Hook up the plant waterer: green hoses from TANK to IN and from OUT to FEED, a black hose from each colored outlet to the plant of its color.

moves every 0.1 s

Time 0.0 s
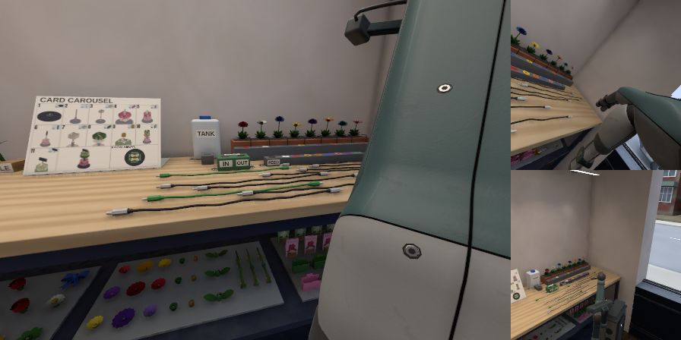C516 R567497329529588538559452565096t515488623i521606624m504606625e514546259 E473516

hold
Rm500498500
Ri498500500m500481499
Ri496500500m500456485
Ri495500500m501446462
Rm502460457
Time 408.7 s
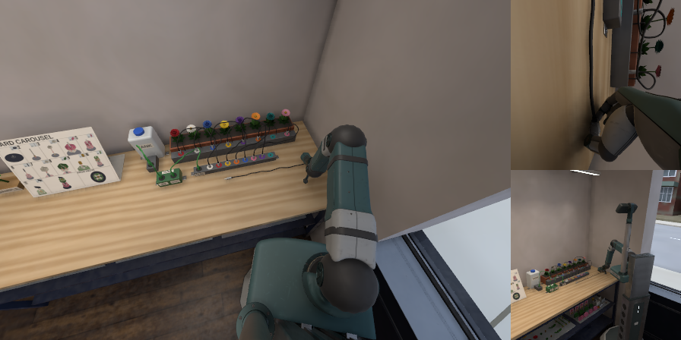C557 R582723409559572536447500585002t518534606i518559608m506544569e563599337 E510557

hold
Rt500501499i501496498
Rt501506497i502492496
R501501500t501511495i502487493m500500498
R501496499500501501500t502513494i503486492m500500497
R500489500501502502500t501514493i503485491m500500497
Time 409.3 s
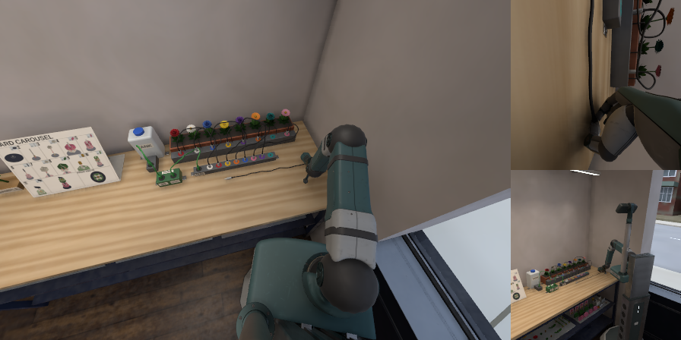C557 R582722409558573536448500585002t518534606i518558608m507544567e563599337 E510557

R499481501503506508500t501513494i503487493m500500497
R497479500504511514500t500509496i502491495
R497481500506513518500t500506497i501493497m500501498
R497485501506514519500
R496487500506514520500m500501499
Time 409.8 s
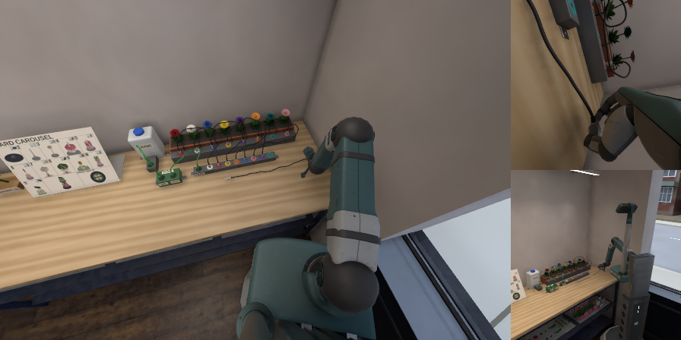C557 R580713409544584532468481593002t518533607i518557608m507544563e563590335 E510557

R496488500507514520500i501493496
R496489500507514520500
R495488501506513521500
R493489500506513521500
R491489500507512521500
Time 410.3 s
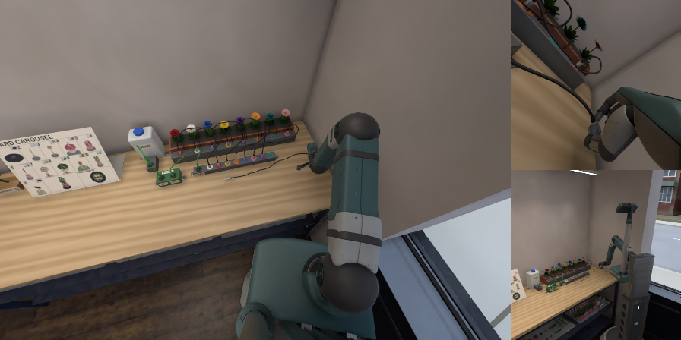C557 R576707409518592535504464593003t518533607i518557608m507545563e563586333 E510557

R488489501507512521500
R484489502506511522500
R479489502506510522500
R473490502507509523500
R463491504506507523500
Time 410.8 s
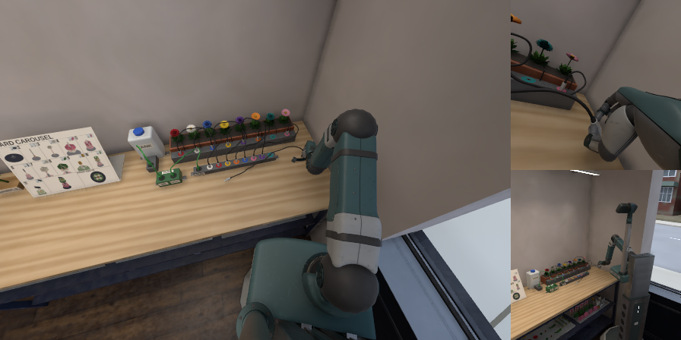C557 R567701410491589544535461585003t518533607i518557608m507545563e559583333 E510557

R453492505505504523500t500507497i502492496
R447493506505503523500
R444495506504502524500t500508496i502491495
R445500506503502525500t501510495i502489493
R449506505502502525500t501509496i501490494
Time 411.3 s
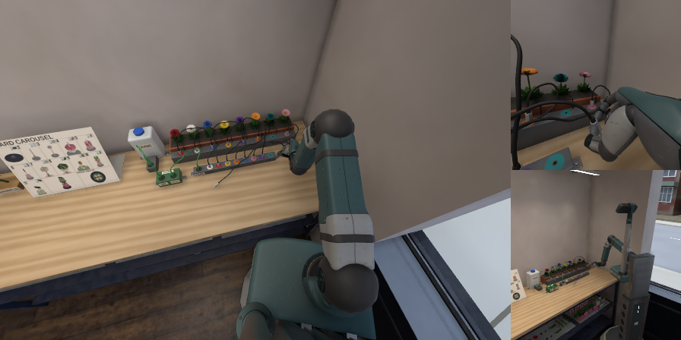C557 R536697414454570554558478578002t517534606i521557608m507545563e546585335 E510557

R459513504501503522500t501510495i500490493
R470517503501503518500t502508496i499491494
R481516501501502513500t502505498i501493496m500500499
R490512500500502509500
R495506500
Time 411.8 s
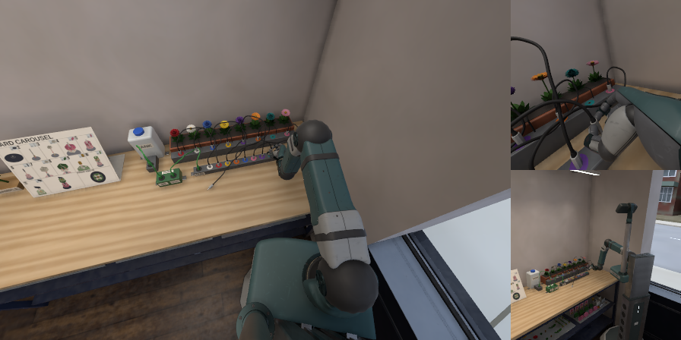C557 R521704415438553557566496575002t518534606i519557608m507545562e538596337 E510557

R498502500500500501500
R500500500
hold
Rt501506497i501492495m500500501
R501501500502501503500t501507497
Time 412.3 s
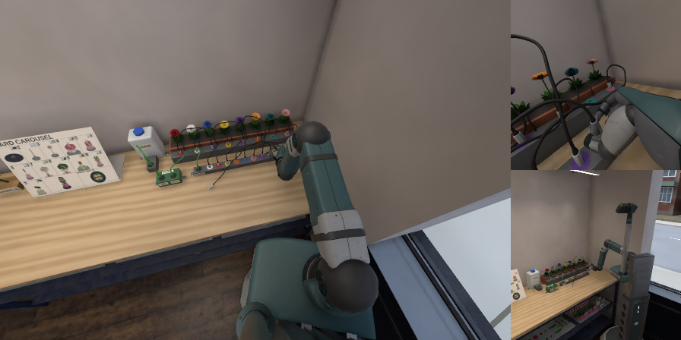C557 R520705415437552558566497575002t518534606i519557608m507545562e538596337 E510557

R502503501504502506500
R502504501505502506500
R502504500505502506500
R501505499
R500506500
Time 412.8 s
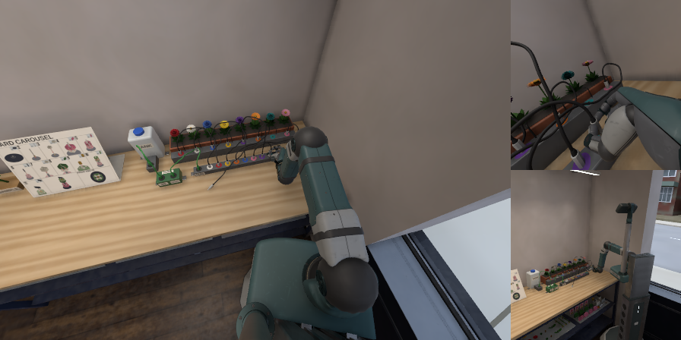C557 R521706416435542563569498572002t518534606i519557608m507545563e538603338 E510557

R500507500501500501500
R500508499
R500508499500500500500
R500508499
Rt500509496i502490494
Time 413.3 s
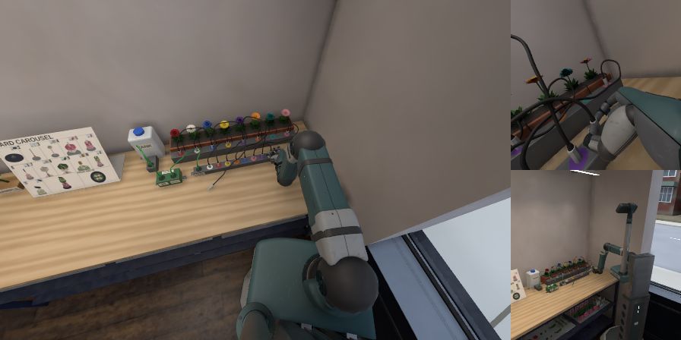C557 R520710416435541564569497572002t519534606i519557608m507545563e538607339 E510557

Rt499510496i502488493
Rt500512494i503487491
Rt500514493i502486490
R501502500t500516492i501485489
Rt501517491i504483488
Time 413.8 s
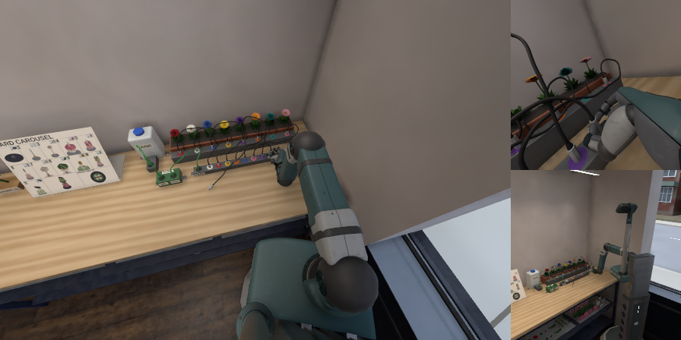C557 R520710416435541564569497572002t519534606i519557608m507545563e538607339 E510557

R500504498t501518490i504482487
R500506497
R501510497
R500512497
R500514496
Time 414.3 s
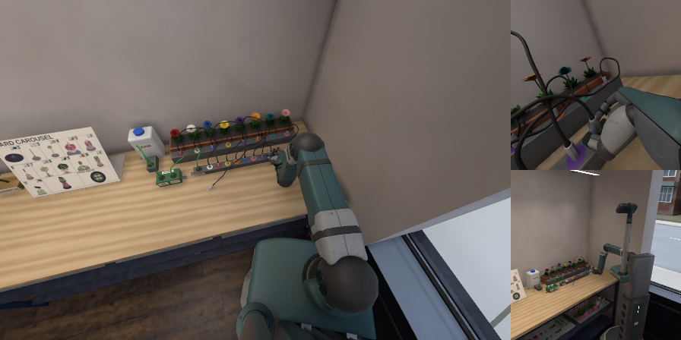C557 R520712416435540564569497572001t521535606i519557608m507545563e538609339 E510557

R500516495
R500515495t498517490i503482488
hold
hold
hold
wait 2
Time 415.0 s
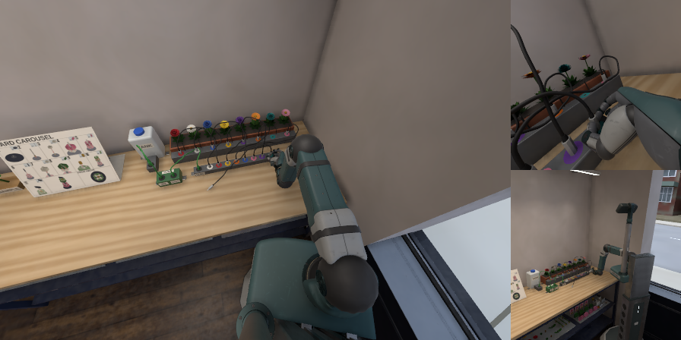C557 R521714416435541564569496572001t523535605i519557608m506545563e538611340 E510557

R500507497
R500504498t498513493i502486491
R500501498t499505498i500495497
R500499499t500499500i500501500
R500499499t501497500i501503500
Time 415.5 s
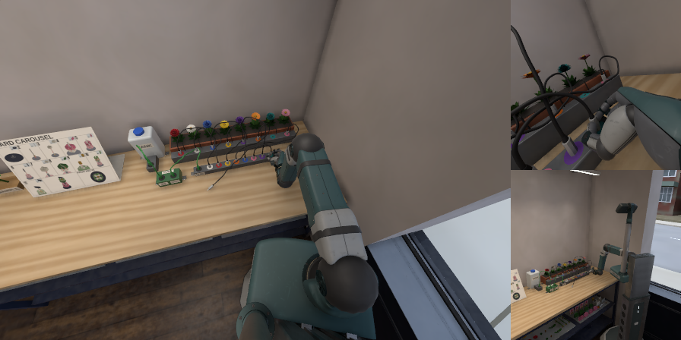C557 R521713415435541564569497572002t522534606i519558608m507545563e538609339 E510557

Rt500495500i500504500
R500499500t497493501i499507499m500499505
R500498500t496496501i499505499m500500506
R502497498t496500501m500500506
R505495495500501500500i499500500m500500506
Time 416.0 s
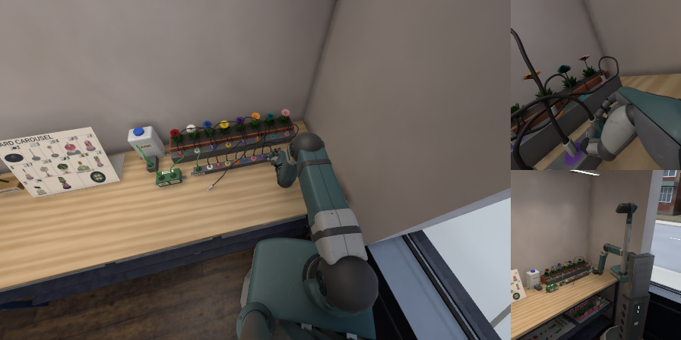C557 R521712415435541564569497572012t519528607i518566608m507545569e538608339 E510557

R509491491t499501500m500499505
R512487486500502499500
R519485477499502497500
R525483467497502494500
R521480460495500489500m500500501
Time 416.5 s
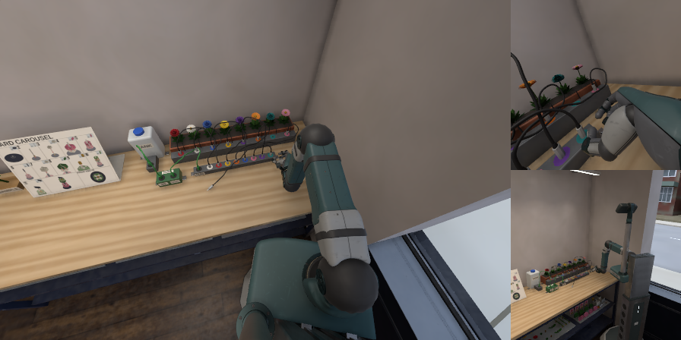C557 R530705404439546565571495570011t518529607i517565608m507543574e543598338 E510557

R512477458494496485500
R492469466494491483500
R472462478494487483500
R460460485494484484500
R456462489495483485500
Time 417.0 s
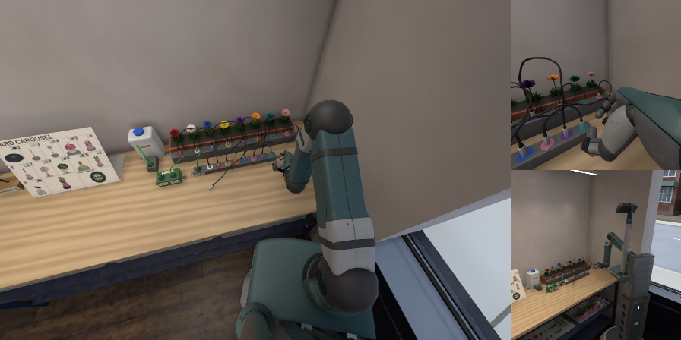C557 R524688387447569549555484582010t518529607i517565608m507543574e540571328 E510557

R453467490495482485500
R450475490495480484500
R449485489496480484500
R450493490497480485500
R451500490497480485500
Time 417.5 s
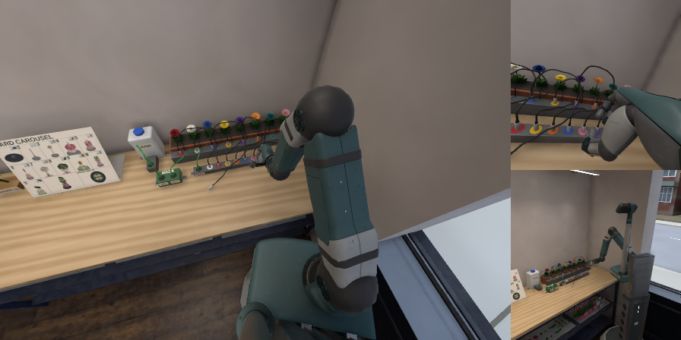C557 R499678381457587525516480597010t518529607i517565608m507543574e529556314 E510557

R451504490498479485500
R451506489498479485500
R451507489498479486500
R451509489499479486500
R452512489500479487500
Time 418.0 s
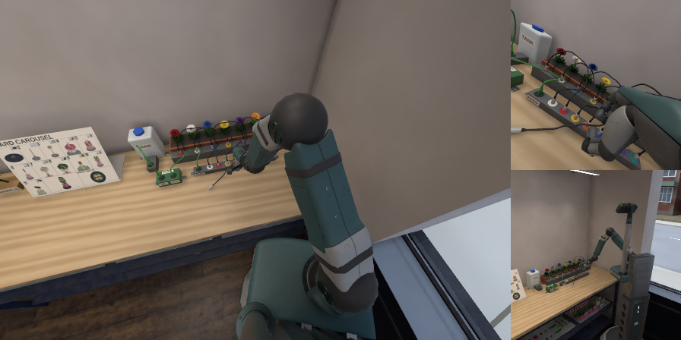C557 R474682375477597508471485595010t518529607i517565608m507543574e517557310 E510557

R452519489500479487500
R453527489500479487500
R458537490501481489500
R463543491501484491500
R469544492501486493500
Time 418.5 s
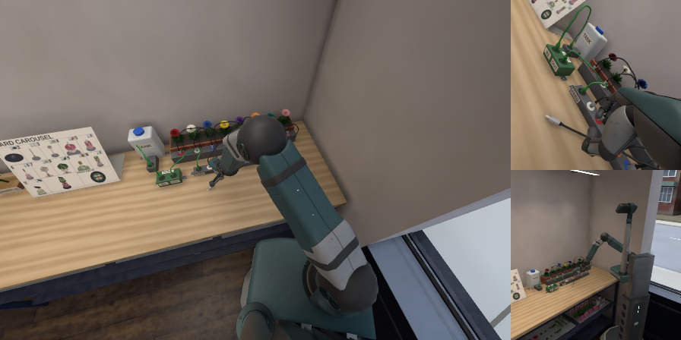C557 R453696370497600504439494579010t518529607i517565608m507543574e502572312 E510557

R474541493501489494500
R481532495501492496500
R487521496501494497500
R494510498
hold
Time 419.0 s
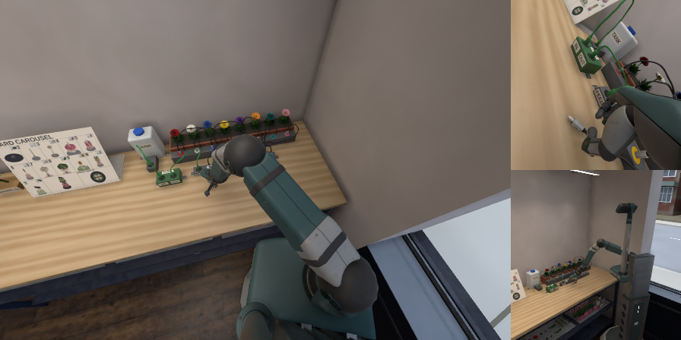C557 R443714368506600506426500567010t518529607i517565608m507543574e494586314 E510557

hold
R500500499500500500500
hold
R499505500
R499513499500499500500
R499519498
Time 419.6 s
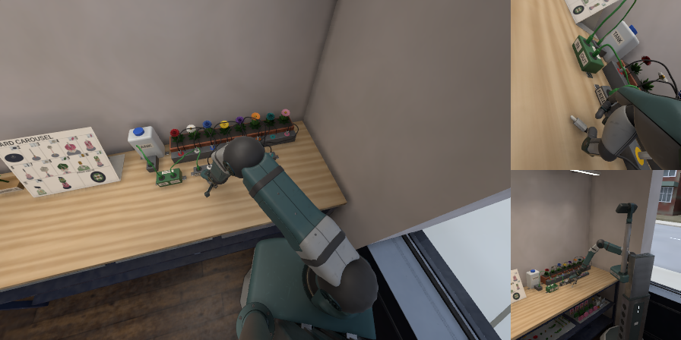C557 R442717367506600506425500567010t518529607i517565608m507543574e493588315 E510557

R499519498501499500500
R499514499501499500500t500505500i501495500
R499510500
R500507500i501495500
Ri500495500
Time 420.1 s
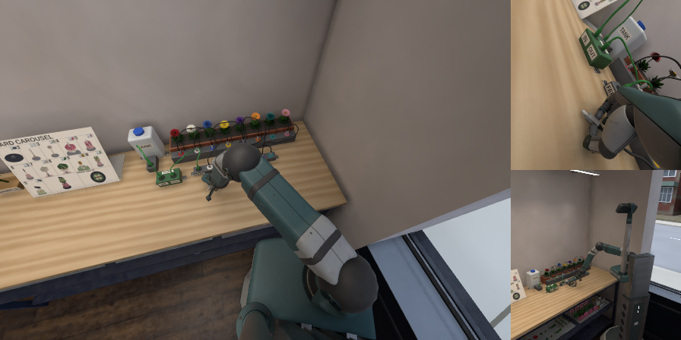C557 R442724367506600507425500566004t518533607i518561608m507543574e492594316 E510557

Rt499499500i500495500
R501501499t500498499i500499499m500500499
Rt500500499m500500497
Rt500503498i500498499
R500501500m500500497
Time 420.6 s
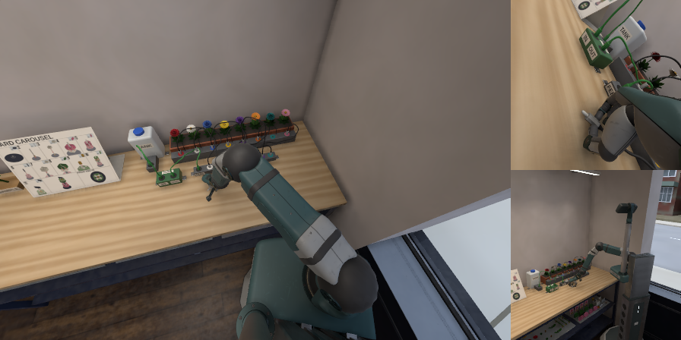C557 R442724367505600507425500566004t518532606i518559607m507543572e492594316 E510557

Rt500502499m500500497
R501501500499504503500t500501500
R502501501497511508500m500500498
R502502502495517513500
R502502503495518515500
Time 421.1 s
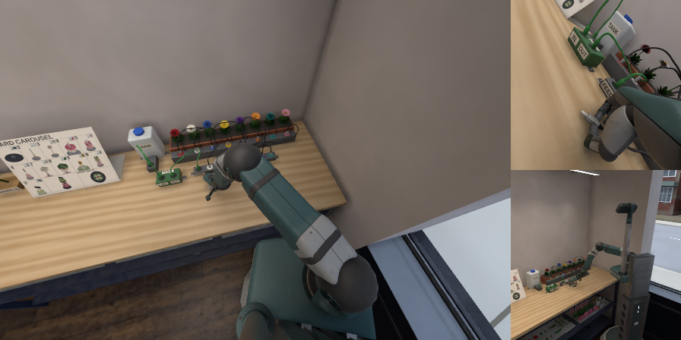C557 R442724367495600503436495576002t518534606i518558608m507544568e492595316 E510557

R502502503495518515500
R502502502495518516500
R502503503495517516500
R502503503494517516500
R501503503494517517500
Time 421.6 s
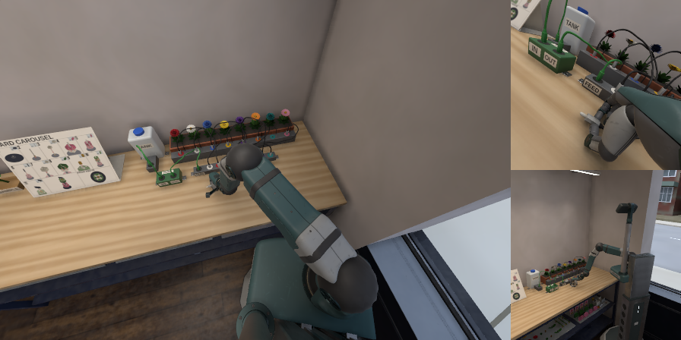C557 R441724368466594499466489594002t517534605i518559608m507544568e493597318 E510557

R501504503494516517500
R502504502494515517500
R502504502494515518500
R501504503494515519500
R501504503493514519500
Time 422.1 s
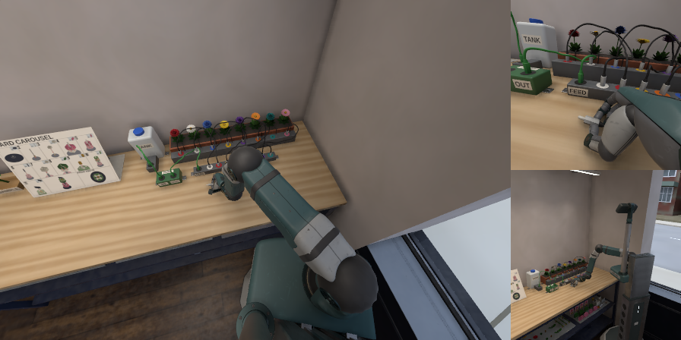C557 R441724369438578502497495600002t518534605i518559608m507544568e494602319 E510557

R501503503494511514500
R501503502497505507500
hold
hold
hold
Rt500503499i501496499
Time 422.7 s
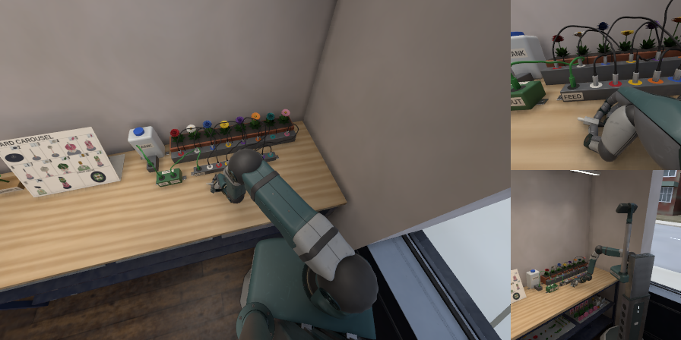C557 R441724370428570505507500600002t518533606i518558607m507543568e494605320 E510557

R501501500t500507497i501492497
R501495500t501513494i502488494m500501499
R501486501500500500500t502515492i503486492m500500498
R503473503502500499500t502515492i503486492m500500497
R506463505503499498500m500500497
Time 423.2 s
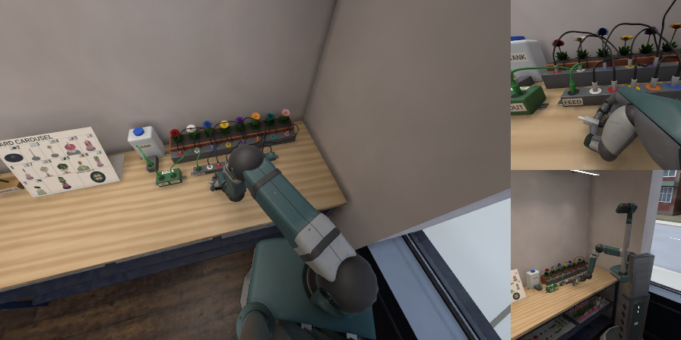C557 R442718370429570506507499600001t518534606i519557607m507544566e495599319 E510557

R509452509505498496500
R513445512506497493500m500501498
R517442514507497492500
R520444517509496491500
R526453523512495487500
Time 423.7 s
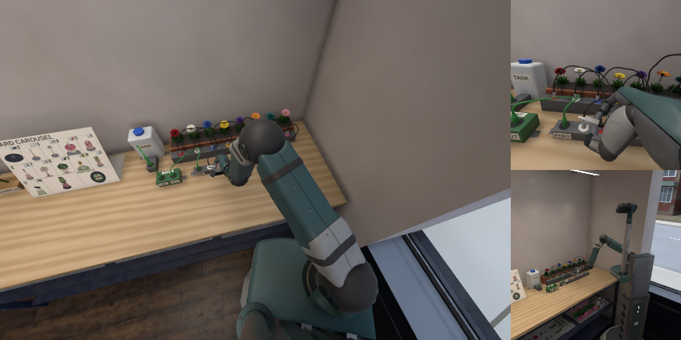C557 R450689378438578512501485599001t518534606i519557607m507545563e505573316 E510557

R532463528515494483500
R537476530516493480500
R539486531516493479500
R539493532515493479500
R538495532514494478500
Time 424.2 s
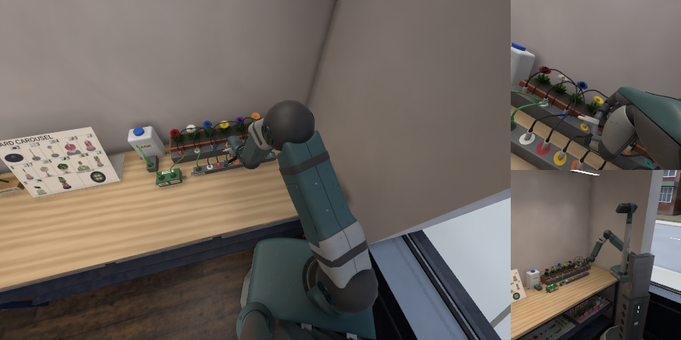C557 R471677395467589531479461590001t518534606i519557607m507545563e516564316 E510557

R539496531514494477500
R539496530514494477500
R539496531513494477500
R538496530512494476500
R538496530512494476500
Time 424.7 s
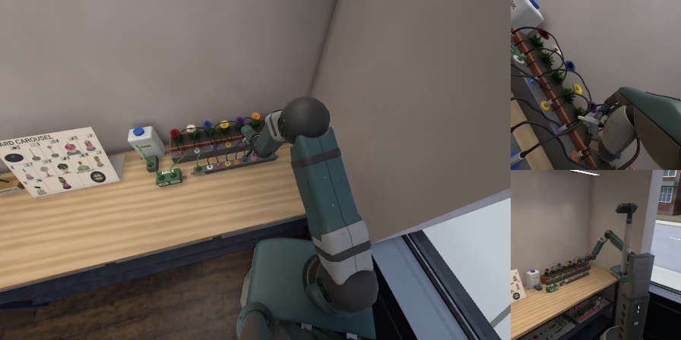C557 R492674412501586551450456575001t518534606i519557607m507545563e525566321 E510557

R538496530511494475500
R538497530510495475500
R538499530510495475500
R537507531510495475500
R535516532509495475500
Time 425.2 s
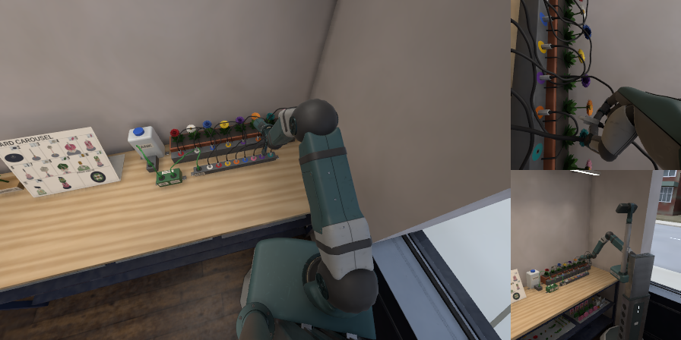C557 R514674430532566568425473561001t518534606i519557607m507545563e532573327 E510557

R530531531507496478500
R524542528506497482500
R517543523504498487500
R511536517503498491500
R507525510502499494500
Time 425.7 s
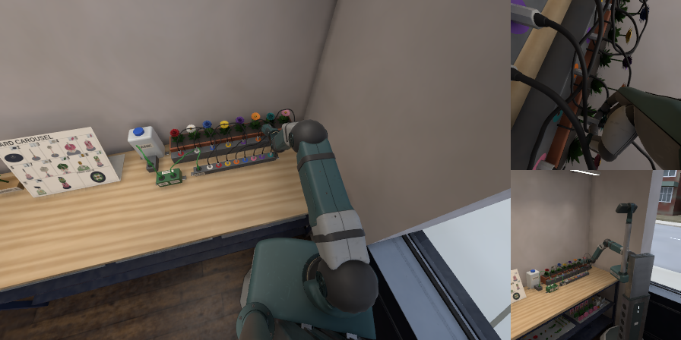C557 R526692444546547576417493555001t518534606i519557608m507545563e535596337 E510557

R503516506501499496500
R501508503
hold
hold
hold
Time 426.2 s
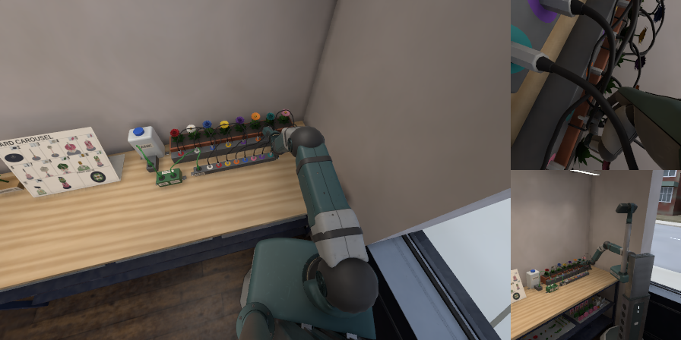C557 R527697446547545576416495554001t518534606i519557608m507545563e536602338 E510557

hold
hold
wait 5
R500502501497501503500t501516491i503485491
R500505501494502504500t502517490i504484490
R500506501496501503500
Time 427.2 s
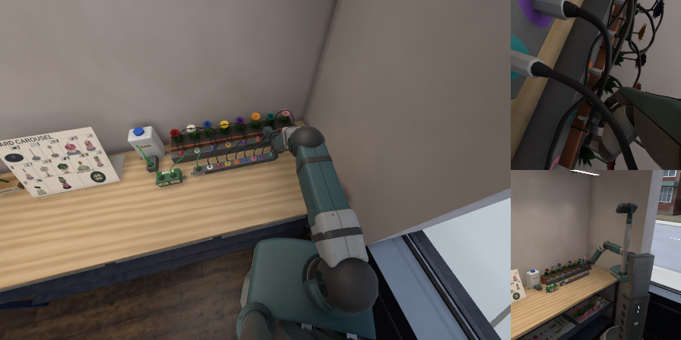C557 R527698446546550573417495556001t518535606i519557607m507545563e536602338 E510557

R500507500
R500508500
R500508500
R501510499
R501512499
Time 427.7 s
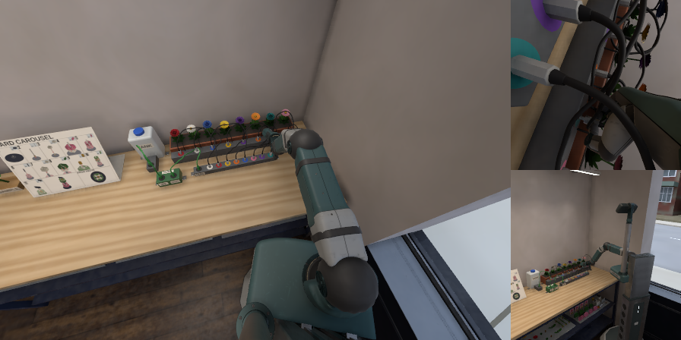C557 R527702446546550573417494556001t518535606i518557607m507545563e536605339 E510557

R501511499499500500500
R501510500
hold
hold
R502510500t503518489i504483489
Rt503519489i504482489
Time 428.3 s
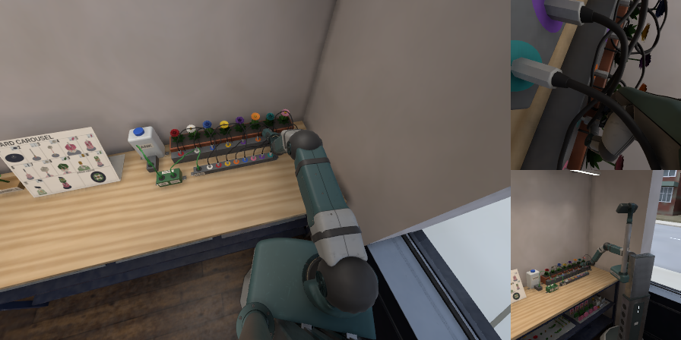C557 R527702447546551573418493556001t517535606i519557607m507545563e536606339 E510557

R503512500
R503514500
hold
hold
hold
hold
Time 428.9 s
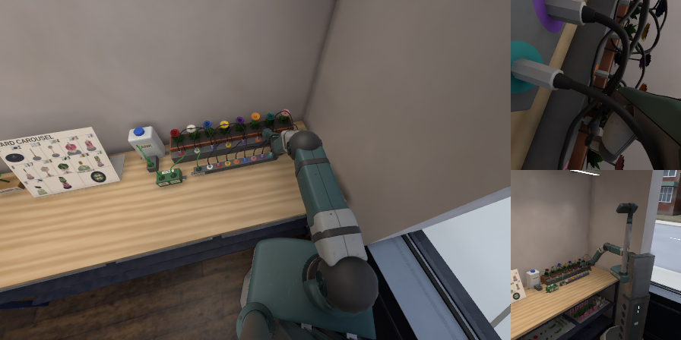C557 R527702447546551573418492556001t517535606i519557607m507545563e535606339 E510557

hold
R503514500
R503515500
R504515499
R504515500
R504515501
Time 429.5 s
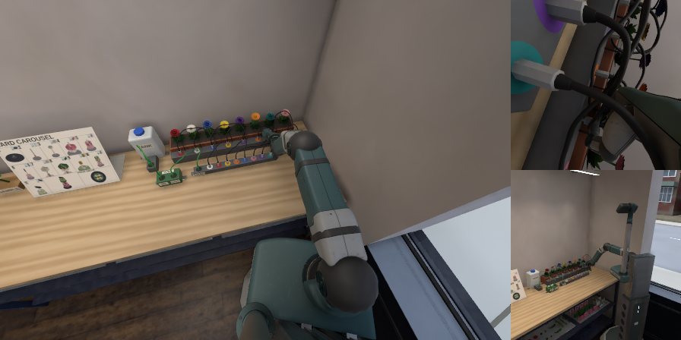C557 R527702447545550573418492557001t517535606i519557607m507545563e536607340 E510557

R503515501
R501515500
R502515498
R503515497
R505515498
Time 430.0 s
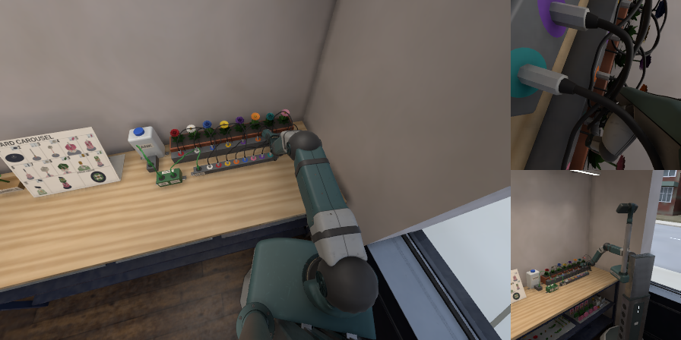C557 R526703446545550573418492556001t516535606i519556607m507545563e535607339 E510557

R507513500
R506513501
R504513502
hold
hold
hold
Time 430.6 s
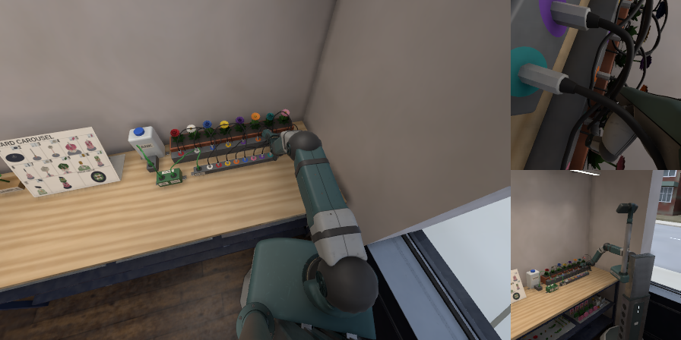C557 R526703447545550574418492556001t516534606i519556607m507545563e535607340 E510557

R504510501
R503506501
R503503501t503514492i503488492m500500502
R503501501t501503498i500500498m500499507
R503500502t500495500i499508500m500499507
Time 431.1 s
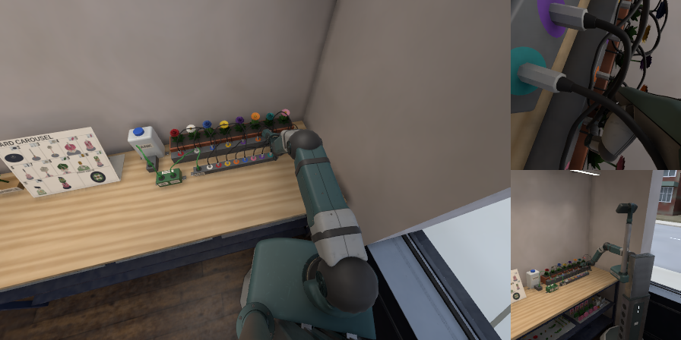C557 R526703445546551573417494556002t518534606i519557607m507544567e535605339 E510557

R502500502t500494501i499510501
Rt500494501i499510502m499500503
Rt500496500i498511502m499500503
Ri498511502
Ri498511503m500500502
